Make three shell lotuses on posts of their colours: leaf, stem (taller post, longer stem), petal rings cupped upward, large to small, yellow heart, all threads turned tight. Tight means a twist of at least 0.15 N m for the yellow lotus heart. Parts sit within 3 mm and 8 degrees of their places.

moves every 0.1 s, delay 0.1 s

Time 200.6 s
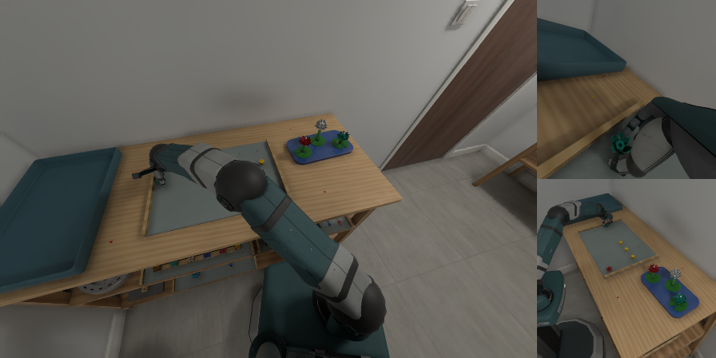C553 R388647360478596485443500582021t516521624i515569625m506544574e486569297

Rt500504500i500495500
Rt500504500i500495500
Rt500501500i500499500
Rt500505499i501494498m500500499
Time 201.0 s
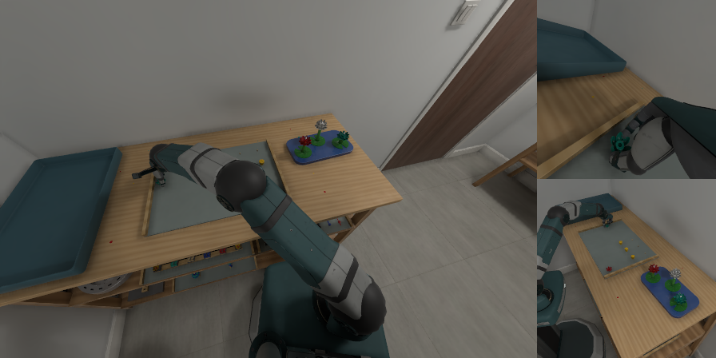C553 R388647360478596485443500582015t516524625i515565626m506544574e486568297

Rt500510498i501490497m500500497
R500498500t501513497i502487496
R500494500m500500497
R500489500t501514496i502487496m500500497
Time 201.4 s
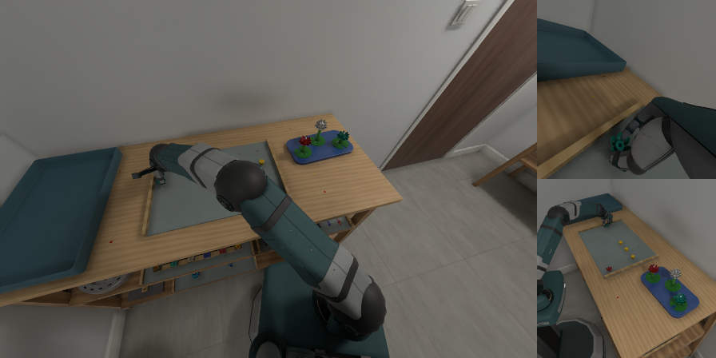C553 R388646360478596485443500582013t515526624i516563625m506544571e487568297

R501486500t501514497m500500497
R501485500t501513497m500500497
R500486500
R500491500m500500497
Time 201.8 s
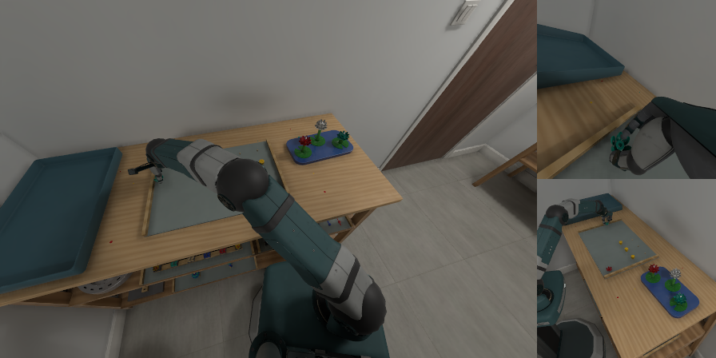C553 R388640360478596485443500582013t516526624i516563625m507544567e488566297

hold
Rm500500497
hold
R501499500
R505493501m500501498
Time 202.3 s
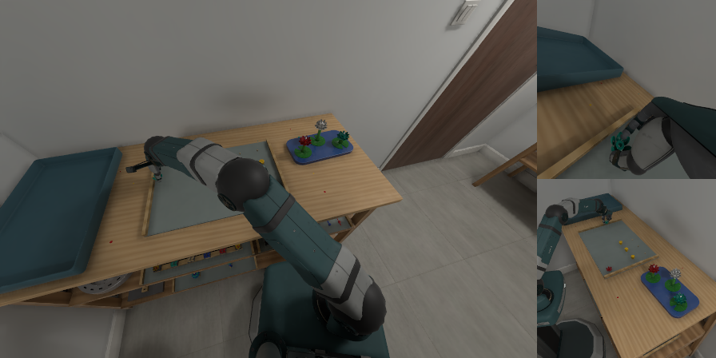C553 R388639360478596485443500582013t516526624i516563625m507544564e488566296

R511487503500501500500
R522485506500503500500
R532486509500504500500
R543487512500505500500
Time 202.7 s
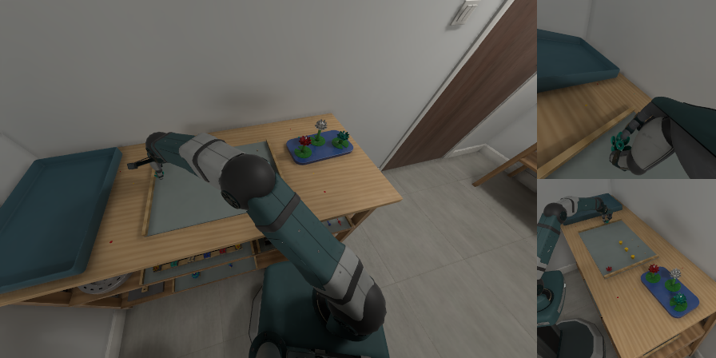C553 R394635362478596485446500584013t516526624i516563625m507545562e493559295

R552488515500507500500
R559490517500508500500
R563491518500509499500
R564491519500510499500
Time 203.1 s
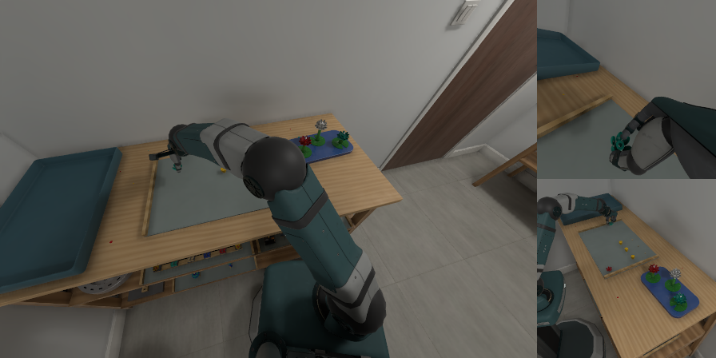C553 R415630368476596488455499589013t516526624i516563625m507545562e506548293

R564490519500510499500
R565491519499511499500
R565491519499511499500
R565491520500511499500
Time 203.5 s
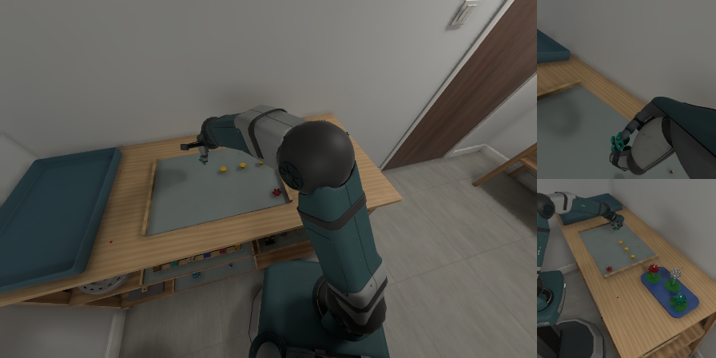C553 R441627375474596491468500595013t516526624i516563625m507545562e519540289

R565490520500511499500
R566490520500512499500
R566491520500513499500
R567491520500513500500
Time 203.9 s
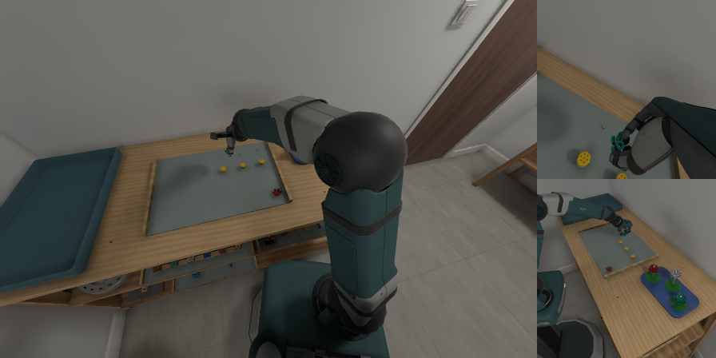C553 R464623381473596495482500598013t516526624i516563625m507545562e527537287

R567491520500513499500
R567491520500513499500
R567491519500513499500
R567490519500513499500
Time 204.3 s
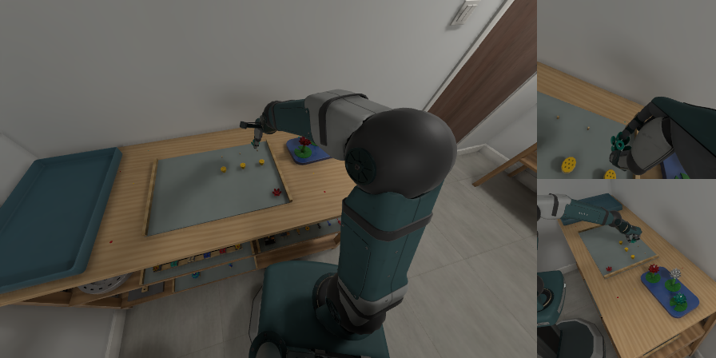C553 R493619390473596501503500600013t516526624i516563625m507545562e536534283

R567490520500513499500
R567491520500513499500
R567491520500513500500
R568491519500513500500
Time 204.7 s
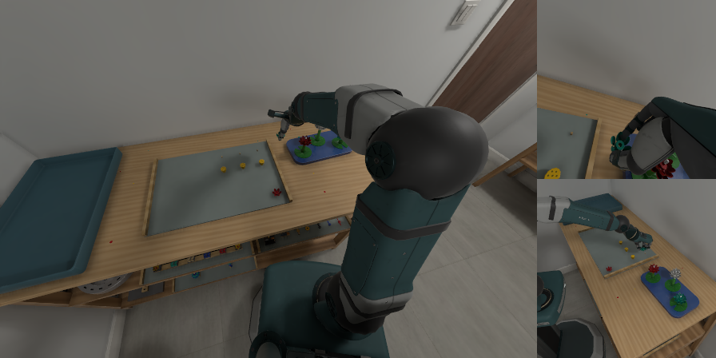C553 R519615397474596506521500598013t516526624i516563625m507545562e542534284

R568491519500513500500
R568491519500513499500
R568490519500512499500
R568490519500512499500
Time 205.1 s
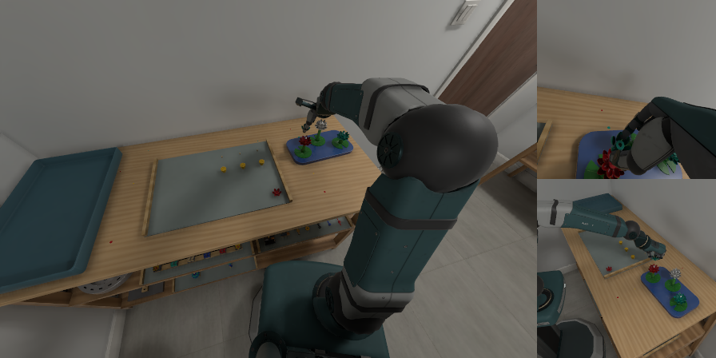C553 R545612405475596510538500592013t516526624i516563625m507545562e547535288

R567491518500511499500
R567495518500511499500
R566501518501511500500
R557514516501509500500
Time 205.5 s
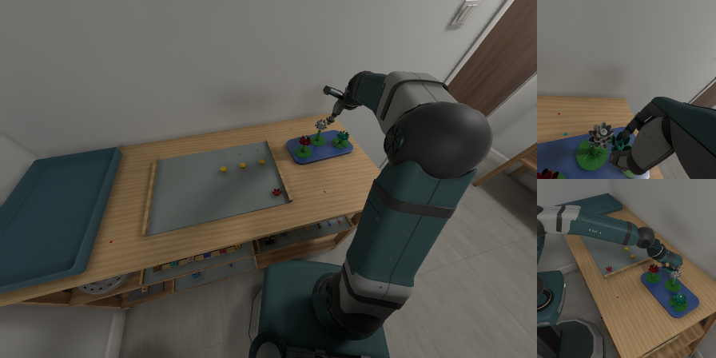C553 R568609411477596513551501586013t516526624i516563625m507545562e552538293

R545524512501507499500
R530530507500504499500
R518530504
R509525502500501500500
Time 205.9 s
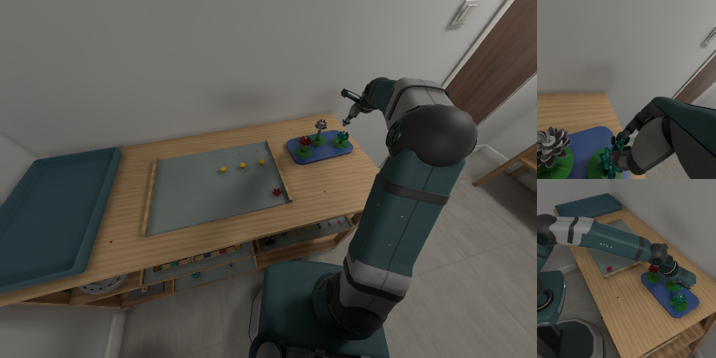C553 R586617416478596515559500581013t516526624i516563625m507545562e559544301

R504517501
R501510499
R501505499
R500503500
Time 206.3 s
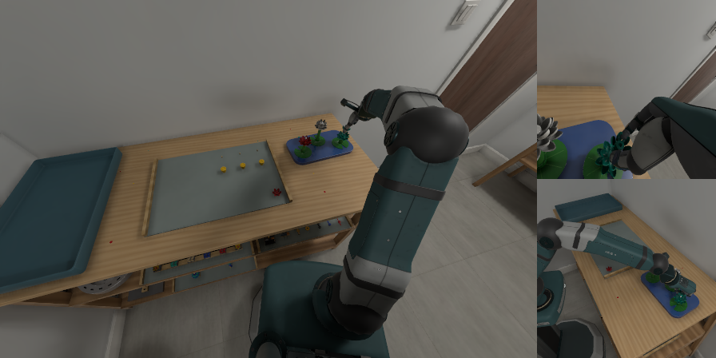C553 R588625417479596516560500580013t516526624i516563625m507545562e560546304

hold
hold
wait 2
R500500499
hold
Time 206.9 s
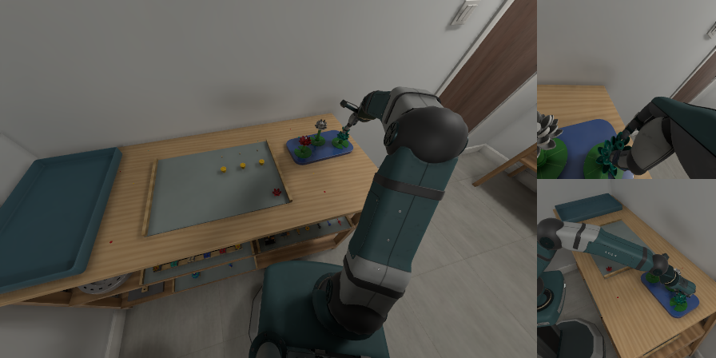C553 R588625417479596516560500580013t516526624i516563625m507545562e560546304

R499499499
R499501500t502514497i501488497
R500503500
R500505500
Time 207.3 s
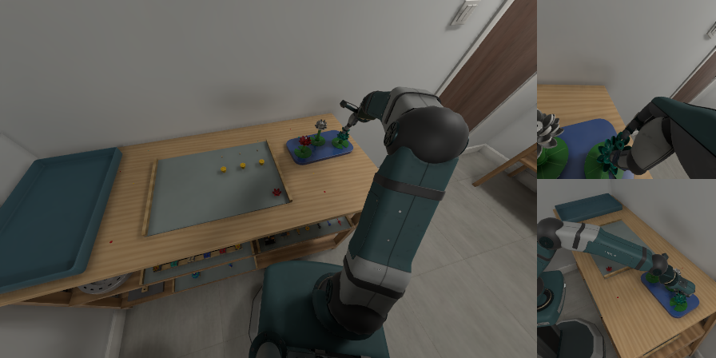C553 R588626417479596516560500580013t516526624i515564625m507545562e560546304

R500506500
R500507500
R500507500
R500506500
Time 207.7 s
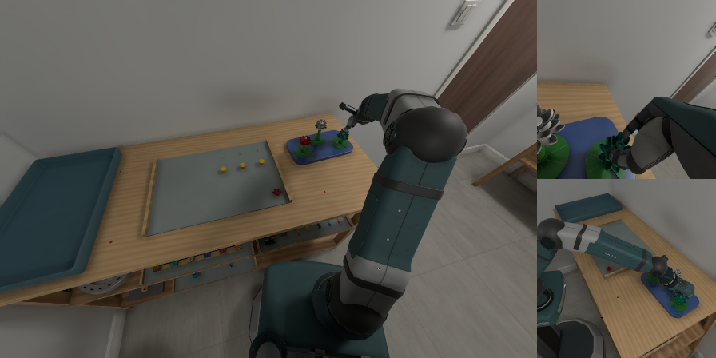C553 R588628417479596516560500580013t516527624i515564626m507545562e560546305

R500505500
hold
hold
hold
Rt500506498i501493498
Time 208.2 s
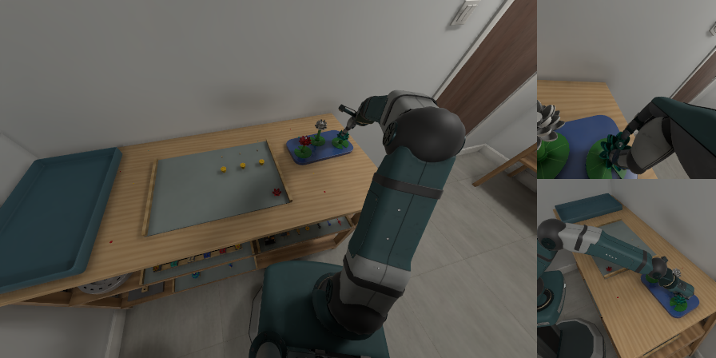C553 R588630417479596516560500580013t516527624i515564626m507545562e560547305

Rt499500500i500499500
Rt500498500i500502500
Rt500496500i500504500
Rt500491500i500512500m500500502
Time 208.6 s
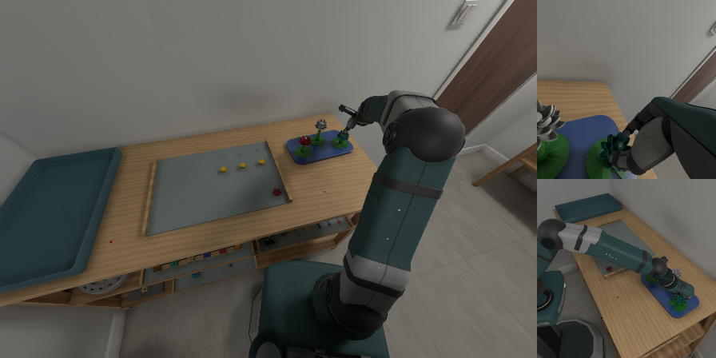C553 R588630417479596516560500580015t516525624i515565626m507545562e560547305

Rt500487500i500516500m500499507
Rt499492500i500511500m500499509
Rm500499507
Rm500500505
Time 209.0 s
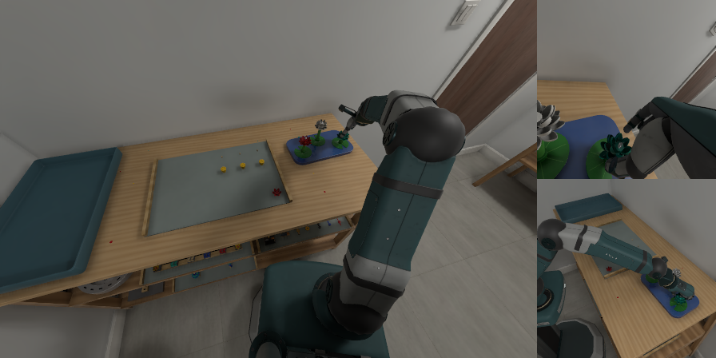C553 R588630417479596516560500580034t516513624i515580626m507544570e560547305

hold
Rm500500502
hold
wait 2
R500495500
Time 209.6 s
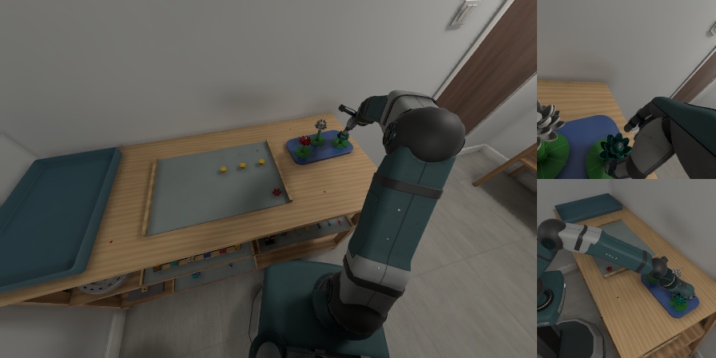C553 R588630417479596516560500580034t515513624i515580626m507543574e560547305

R499488499
R496480496
R491473492500499500500
R482472484500498500500
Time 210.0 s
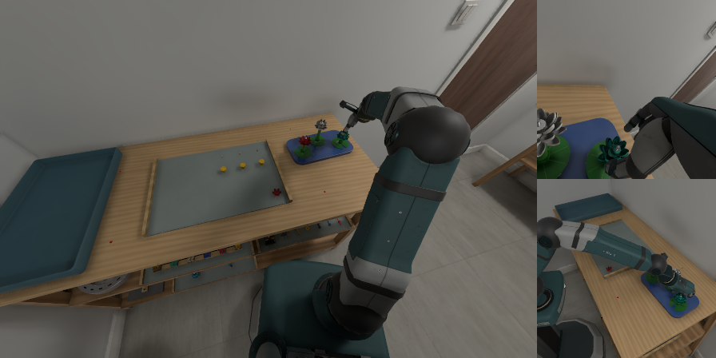C553 R586622415478596516559500580034t515513624i515580626m507543574e559544301

R470478474500496500500
R461487465500494499500
R455497460499492499500
R453504459499491499500
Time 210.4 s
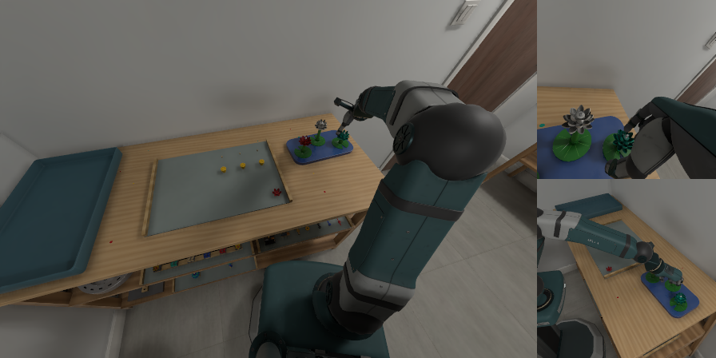C553 R575616404478596515554499584034t515513624i515580626m507543574e554537292

R451507459498490499500
R451508458498489498500
R451508458498488498500
R450508458498487498500
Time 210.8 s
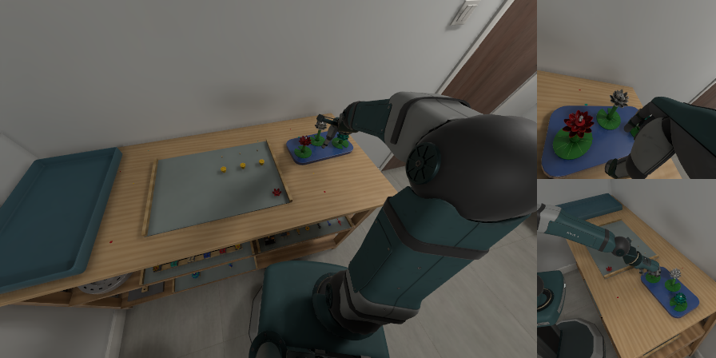C553 R553619385479597510540499592034t515513624i515580626m507543574e547531273

R449508458498486498500
R449508458498485498500
R450508459499485498500
R449509459499484498500
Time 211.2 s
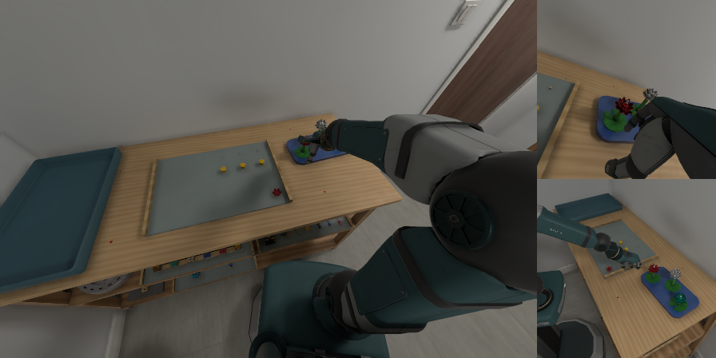C553 R536622370481598505523499597034t515513624i515580626m507543574e545529262

R449511458499483498500
R451514460499484499500
R457518465499486500500
R465522473499489500500
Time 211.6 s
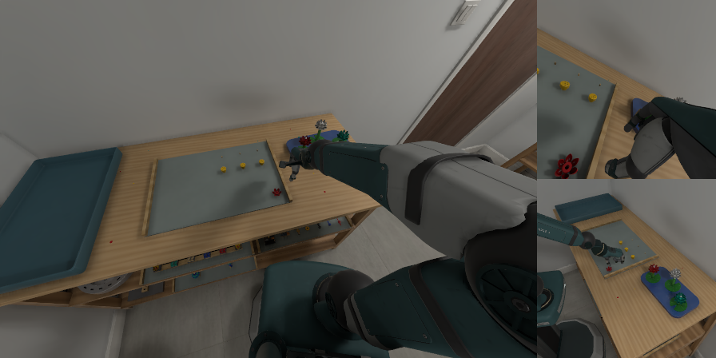C553 R518627353483599501501499600034t515513624i515580626m507543574e545529252

R474524481499492500500
R483523488499495500500
R490519493
R495513496500499501500
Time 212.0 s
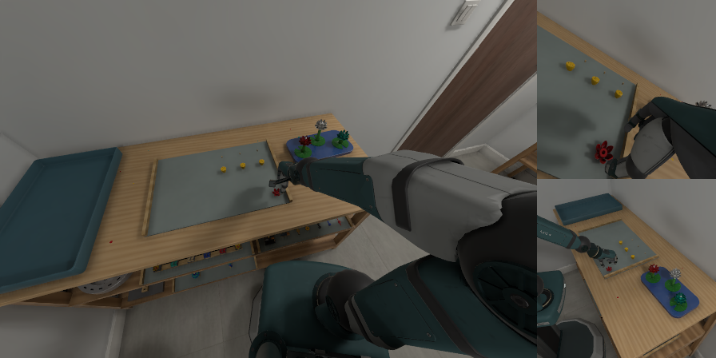C553 R510636346484599498491500600034t515513624i515580626m507543574e545529253

R497507499
R499503500
R500502500
hold
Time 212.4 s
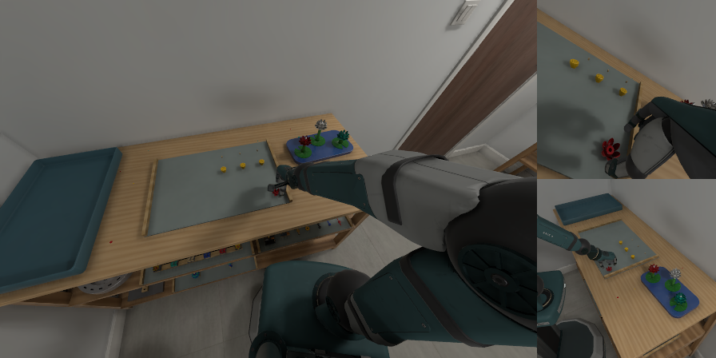C553 R509639346483599499491500600034t515513624i515580626m507543574e544529256

hold
hold
R499506500t500505500i500494500
R498513500500499500500
R497516500t500505500i500494500
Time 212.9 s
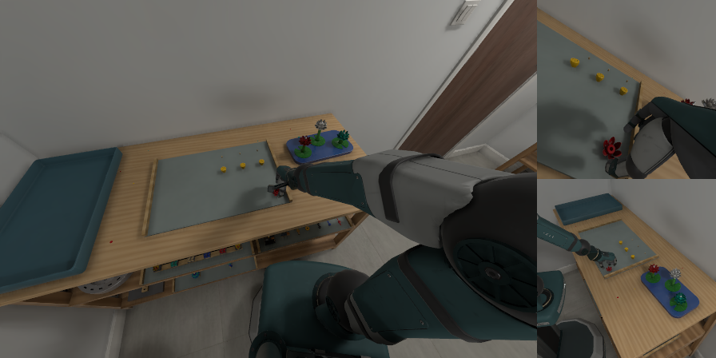C553 R508642346483599499490500600028t515516624i515576626m507543574e544529259

R498514499t500504500i500493500
R498510499t500504500i500493500
R498507500t500504500i500493500
Rt500504500i500493500
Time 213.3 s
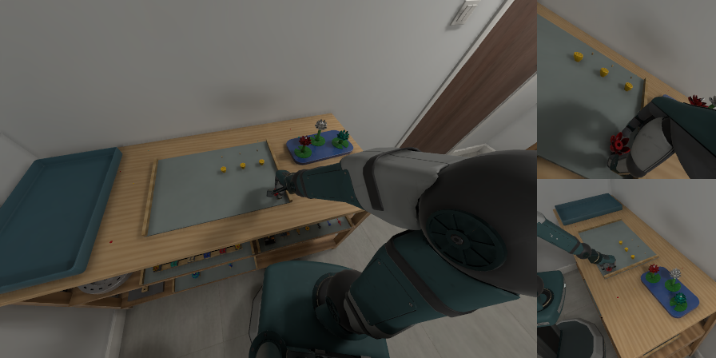C553 R508647346483599498490500599020t515521625i515568626m507543574e542529263

R500501500t500504500i501493500
Rt500505500i501492500
Rt500501500i500497499
Rt500506499i501493498
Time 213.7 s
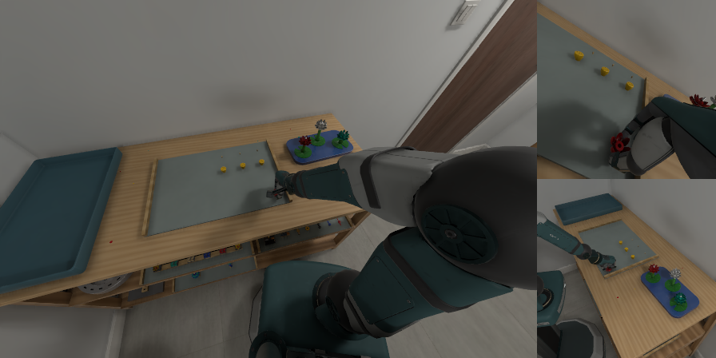C553 R508647346483599498490500599015t515523625i516563627m507543574e542529263

Rt501511497i502489496m500500497
Rt501515496i502486495
Rm500500497
R500498500t501515497i502486496m500500497
